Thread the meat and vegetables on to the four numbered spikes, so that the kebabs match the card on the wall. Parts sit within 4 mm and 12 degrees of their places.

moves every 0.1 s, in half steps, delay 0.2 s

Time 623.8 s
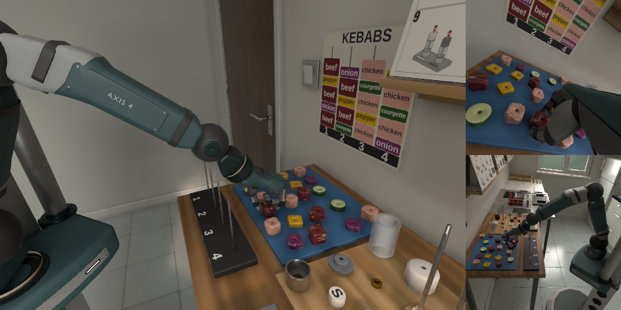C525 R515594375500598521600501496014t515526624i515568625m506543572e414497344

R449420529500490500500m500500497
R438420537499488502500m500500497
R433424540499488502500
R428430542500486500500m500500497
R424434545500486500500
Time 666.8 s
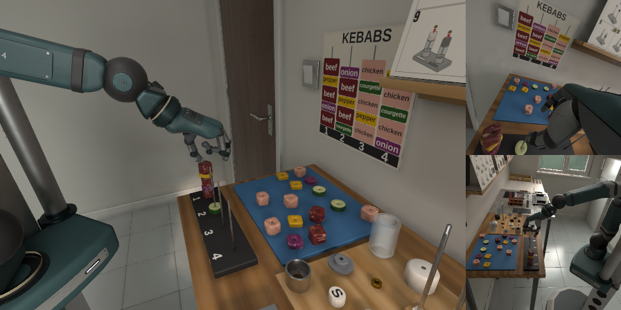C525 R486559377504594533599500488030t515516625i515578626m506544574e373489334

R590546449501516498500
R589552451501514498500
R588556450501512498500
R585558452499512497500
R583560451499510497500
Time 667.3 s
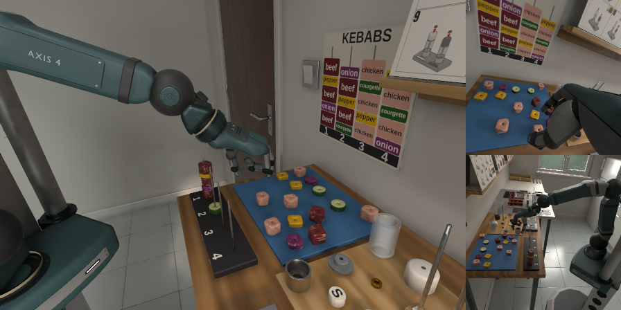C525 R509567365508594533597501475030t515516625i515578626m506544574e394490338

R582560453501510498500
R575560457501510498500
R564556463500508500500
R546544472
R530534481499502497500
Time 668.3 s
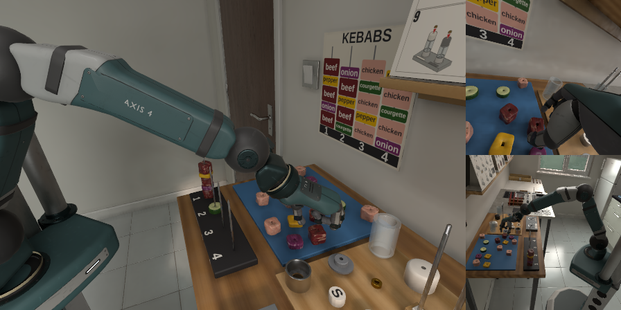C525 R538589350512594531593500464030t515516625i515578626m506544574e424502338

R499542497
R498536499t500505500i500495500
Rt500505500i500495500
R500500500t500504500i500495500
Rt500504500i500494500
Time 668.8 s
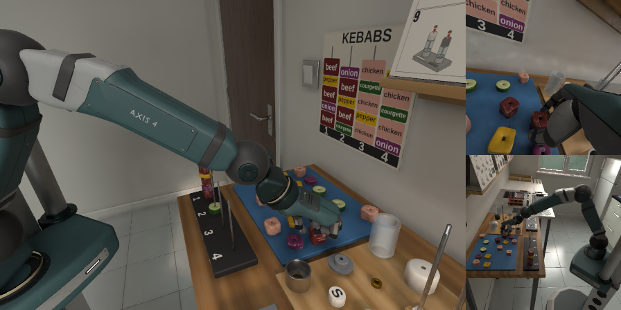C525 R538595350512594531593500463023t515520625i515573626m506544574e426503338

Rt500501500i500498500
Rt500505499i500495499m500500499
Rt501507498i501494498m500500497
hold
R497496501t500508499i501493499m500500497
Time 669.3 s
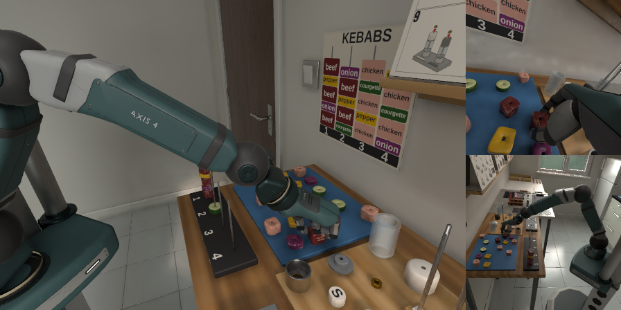C525 R538595350512594531593500463018t515523625i515569626m506544574e426503338

R487478506500498500500m500500497
R471456515500496500500m500500497
R450440527500494500500
R432434535500492500500i500492498m500500497
R422434540500492500500
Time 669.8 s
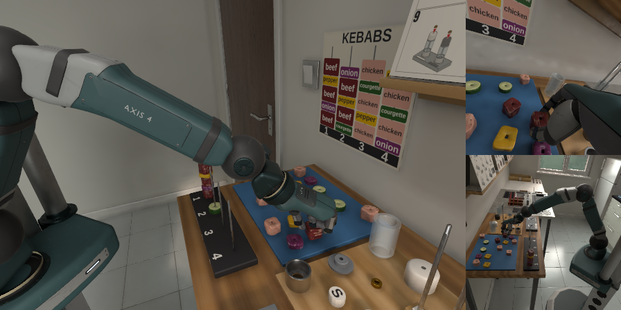C525 R535591352512594531593500464016t515525625i516568626m506544569e423501338

R419438543499490502500
R418440545499490502500m500501498
R418442547499488502500
R415442548499488502500
R415444548499488502500
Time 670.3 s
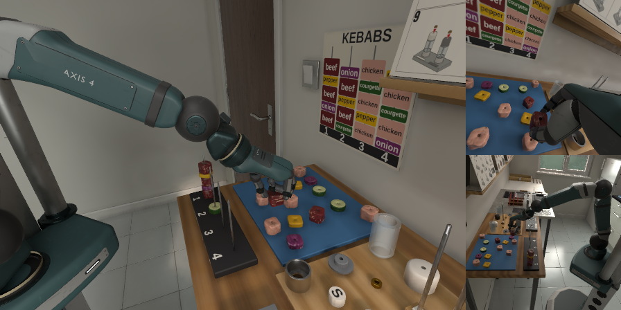C525 R516575361510594532596499472016t515524625i515568625m507544566e402492339

R414448550502486501500
R414454550500484500500
R418464547499484502500
R426476542501486503500
R446496534501490503500
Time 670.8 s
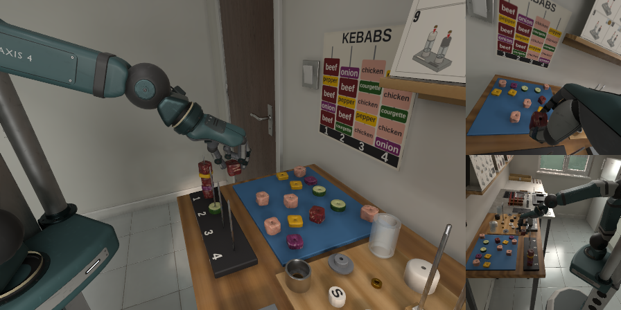C525 R494561372507594533599499483017t515524625i515568625m507545564e379489336

R464510523501492503500
R485512514
R495506507500498500500
hold
hold
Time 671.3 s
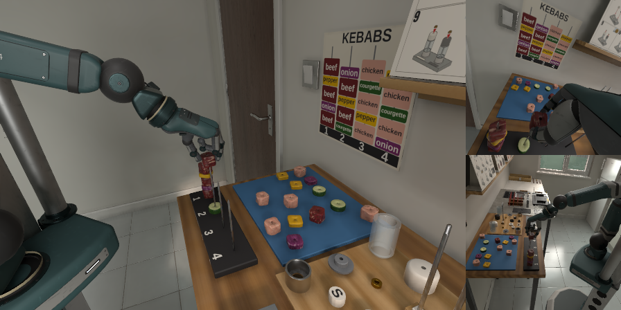C525 R482560379503594533600500491017t515524625i515568625m507545564e370490333

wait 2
R500502500
R502506501
R502512501
R501520498t499507498
R501532498
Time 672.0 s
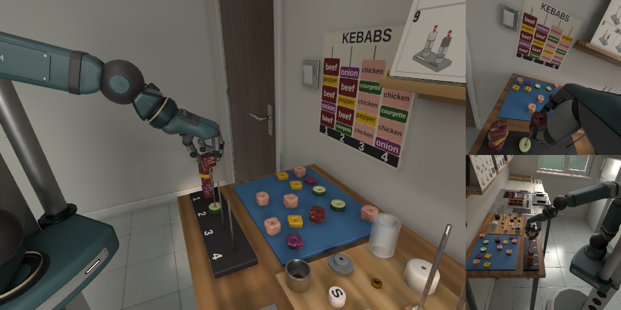C525 R482561379503594533600500492017t515524625i515568625m507545564e371489333

R500546500
R500566500
R500582500
R500586500
R500580500
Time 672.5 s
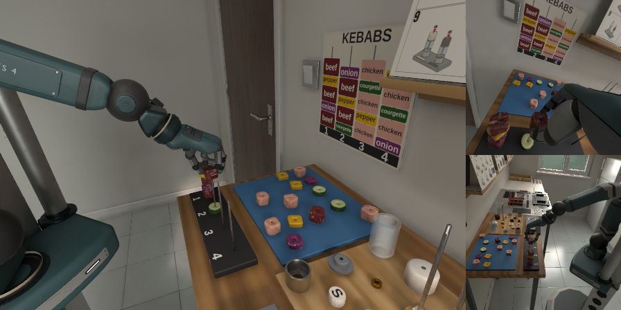C525 R482571379503594533600500492017t514524624i515568625m507545564e374489334

R499564497
R499546497
R500524500
R500508500
hold
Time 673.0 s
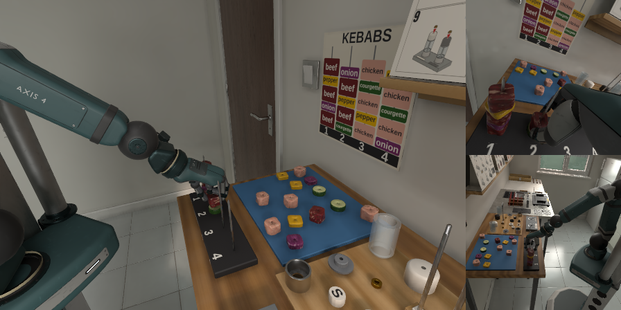C525 R482589379503594533600500492017t514524624i515568625m507545564e384489338

hold
Rt501504499i501497499
R500502500t501500500i500499500
R500500500t500498500i500502500
R500496500t500496500i500504500
R500482500t500492500i500509500m500499502
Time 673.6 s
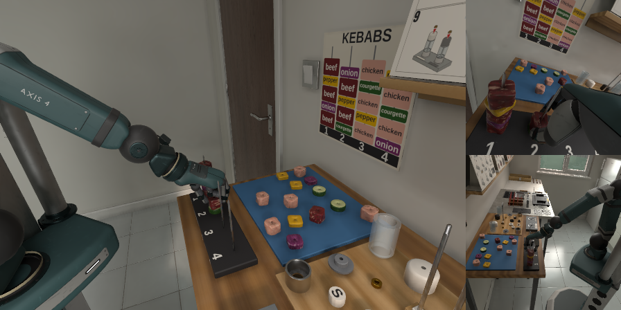C525 R482590379503594533600500492018t514524624i515568625m507545564e385489338

R500462500t500494500i500507500m500499505
R498440499t500497500m500500506
R500420500m500500506
R500406500t501501500m500500505
R504400501
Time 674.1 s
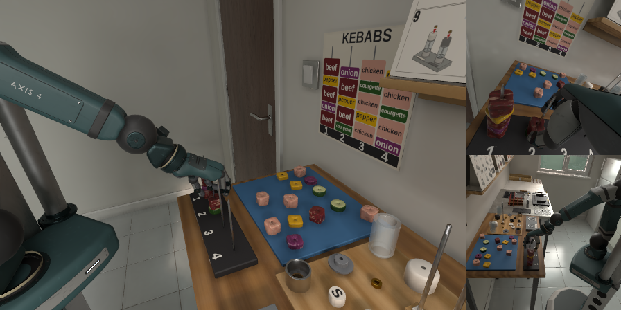C525 R482583379503594533600500492029t514516624i515577625m507544569e380489336

R519408507502502501500
R541428517
R567472528504502499500i500499500
R585510535504504499500
R591536537507506498500
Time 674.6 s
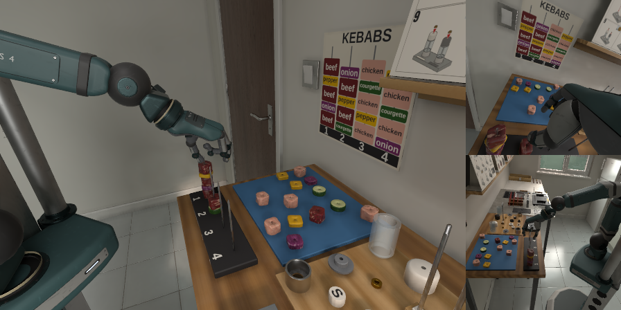C525 R486560381503594534600500491028t515517624i515577625m507544574e375489334

R589546536507506498500
R583552534507506498500
R583556534507506498500
R582558533508506496500
R582562533508506496500
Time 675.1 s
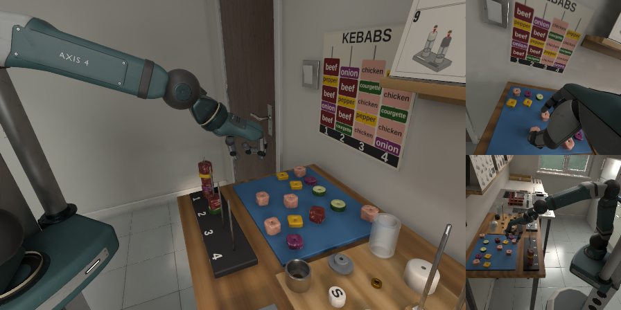C525 R508568390505592538599501486028t515517624i515576625m507544574e398491343

R579562530508506496500
R577564529507506498500
R571560527505504498500
R560556523
R543544517
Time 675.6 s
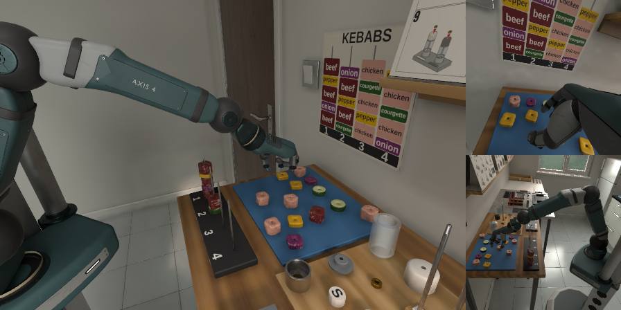C525 R529583399507590543598501482028t515517624i515576625m507544574e420501351

R528534510
R513518505
hold
hold
hold
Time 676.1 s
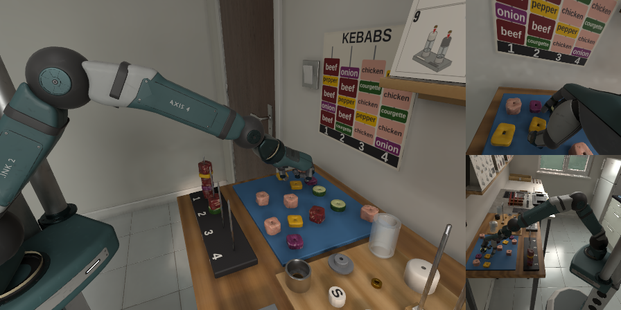C525 R539593403508589544598500481028t515517624i515576625m507544574e431509355

R501514498t500505500i500494500
R499526497
R498522499i501494500
R500508500t500504500i500494500
Rt500504500i500494500
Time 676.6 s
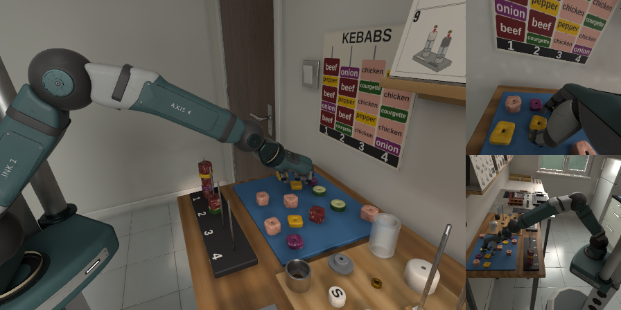C525 R539596403509589544598500481022t515521624i515572626m507544574e432510355

Rt500501500i500497500
Rt500503499i501496499
Rt500506498i501494498m500500497
hold
Rt500508499i500493499m500500497
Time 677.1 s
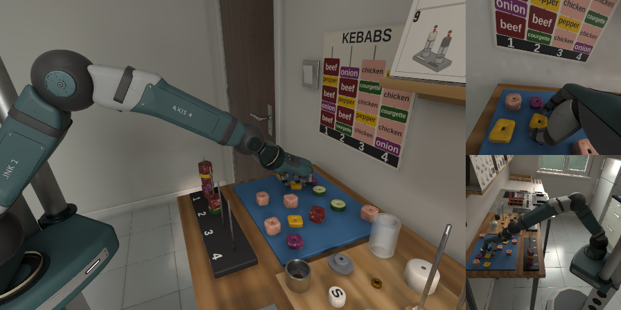C525 R539597403509589544598500481018t515522624i515568626m507544574e432510355

R496496499m500500497
R487478495m500500497
R472458488t500506499i501493498m500500497
R448440479
R432434472m500500497
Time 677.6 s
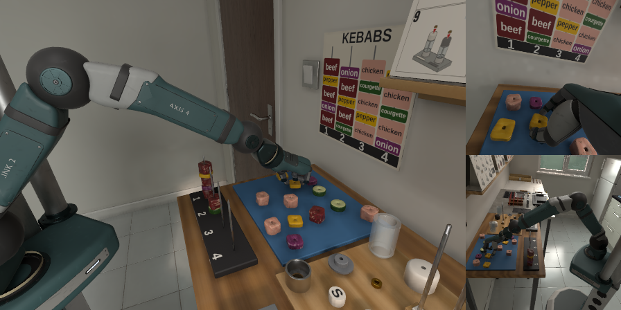C525 R537594402509589544598500481016t515524624i515567626m507544568e431509355

R420434467500502500500
R418438467
R416440468
R414440467
R413442465
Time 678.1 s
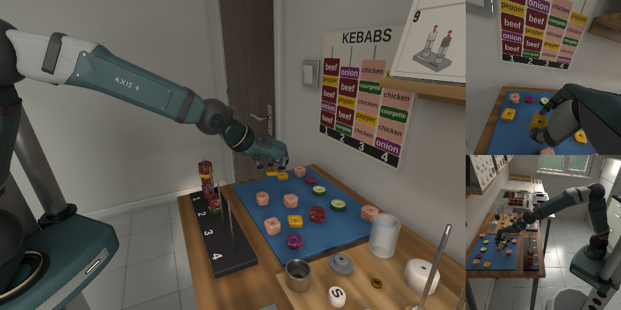C525 R519578394510589545598499480016t515524624i515566625m507544565e412497348

R413446465499502502500
R411450464
R411454464
R415462465
R425474471
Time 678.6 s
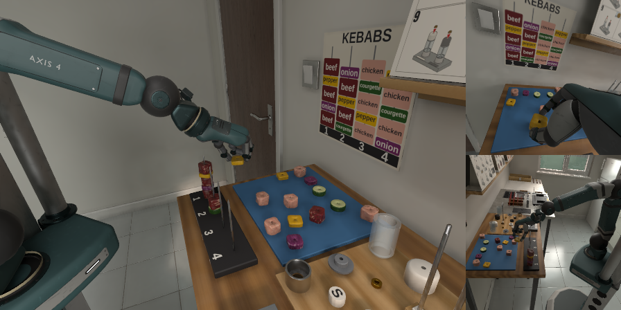C525 R497564385510589545598499479016t515524624i515566625m507544565e387489339

R446496479
R466512488499500502500
R483512494
R494506498
hold
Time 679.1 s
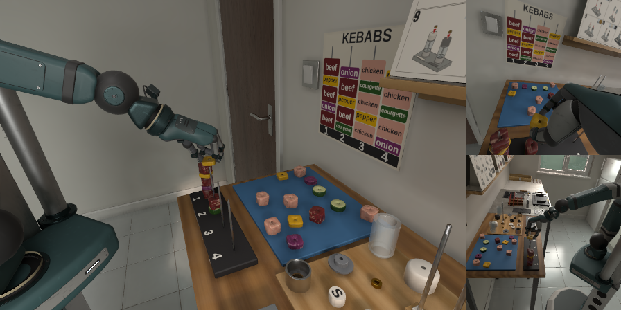C525 R482562380510589544598500479016t515524624i515566625m507544565e369490332

hold
R503502499
R503506497500502500500
R503514497
R500524500500500500500
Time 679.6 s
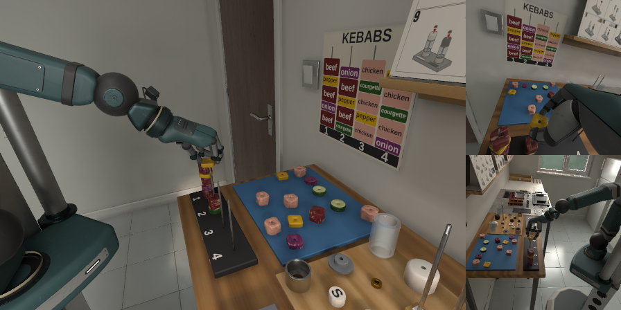C525 R482562379510589544598500479016t515524624i515566625m507544565e368490332

R499542502496496501500
R502558501493492502500
R502572501489490502500
R501576503489488502500
R499564502490490503500
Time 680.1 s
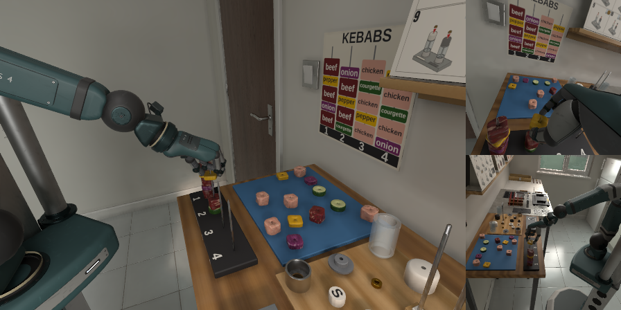C525 R482573379508591541598500482017t515524624i515566625m507544565e372489334

R500546500
R499526497498498499500
hold
R500500500
hold
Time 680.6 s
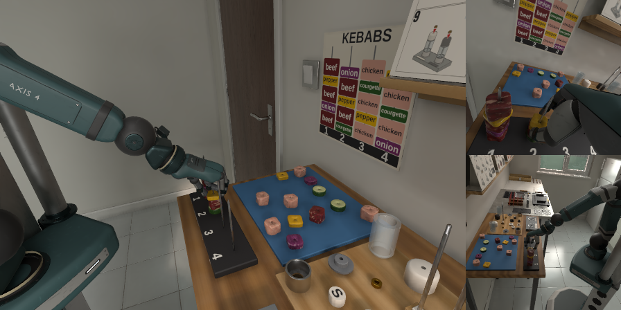C525 R482585379505593536599500487016t515524624i515566625m507544565e381489337

hold
hold
Rt500503499i501497499
R500502500t499500500i500499500
R500500500t500498500i500502500
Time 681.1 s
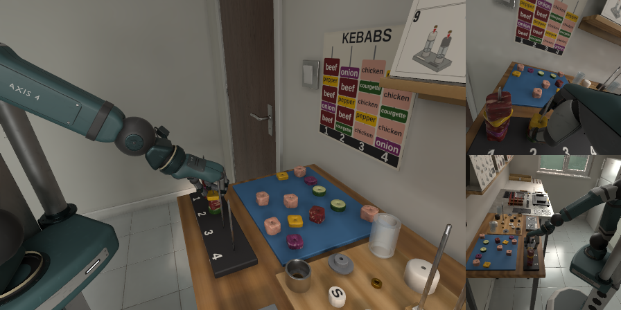C525 R482585379505593537599500487017t515523624i515566625m507544565e381489337

R500496500t500496500i500504500
R501480498t500493500i500509500m500500502
R501460498m500500505
R500436500t500498500m500500506
R500418500m499500506
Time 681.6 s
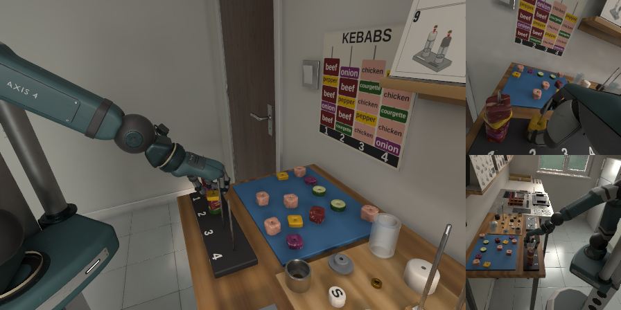C525 R482583379505593536599500487026t515518624i515574625m507544566e380489336

R504402499
R516400497500502500500m500500503
R548430490499506502500
R584470483497508501500m500500501
R605510480497510501500
